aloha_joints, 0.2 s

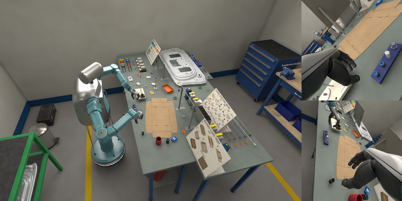R joints 39 81 -27 117 97 -65 -16, 411 -335 249, -1 0 -100, 70 71 -1, 45, tips 15 17 125, 24 76 125, 6 77 125. L joints 76 45 -96 117 35 -61 68, 460 132 99, 0 0 -100, -95 32 0, 24, tips 15 -27 124, 24 -66 125, 6 -66 125. Torso joints 381. Base. Camera 263 -1344 1466, 18 70 -69, 97 -25 0
[1.332, 0.785, -1.683, 2.043, 0.607, -1.072, 1.195, 0.25, 0.015, -0.027, 0.124, 0.024, -0.066, 0.125, 0.006, -0.066, 0.125, 0.677, 1.419, -0.473, 2.042, 1.686, -1.131, -0.274, 0.47, 0.015, 0.017, 0.125, 0.024, 0.076, 0.125, 0.006, 0.077, 0.125, 0.381, 0.000, 0.000, 0.000]

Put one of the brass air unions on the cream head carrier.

[1.300, 0.735, -1.720, 2.080, 0.531, -1.093, 1.245, 0.25, 0.015, -0.027, 0.124, 0.024, -0.067, 0.125, 0.006, -0.066, 0.125, 0.675, 1.418, -0.474, 2.042, 1.685, -1.128, -0.274, 0.47, 0.016, 0.017, 0.125, 0.024, 0.076, 0.125, 0.006, 0.077, 0.125, 0.382, 0.000, 0.000, 0.000]
